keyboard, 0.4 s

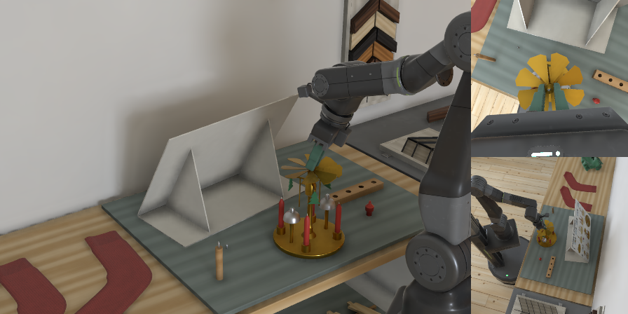R 170 768 1542, -31 94 16, 47 0 88, 16. Camera 1806, 0 44 90, 100 1 0

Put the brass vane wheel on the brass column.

> r2 s1 z26
